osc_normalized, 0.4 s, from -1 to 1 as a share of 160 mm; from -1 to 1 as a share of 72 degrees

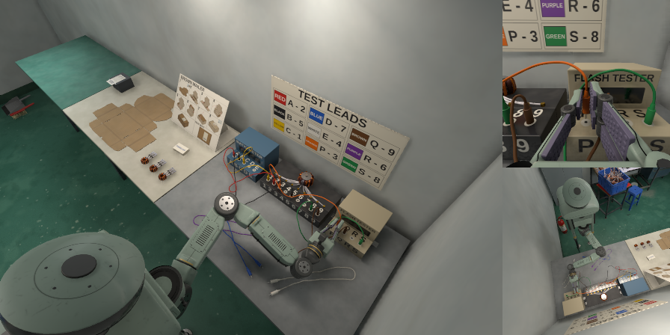R 858 -254 107, 100 0 -1, 0 -100 0, 11. Base. Camera 262 -396 1122, 44 46 -77, 69 -73 -4

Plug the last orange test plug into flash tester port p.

[0.001, -0.006, -0.050, 0.000, 0.000, 0.000, 1.00, 0.000, 0.000, 0.000]
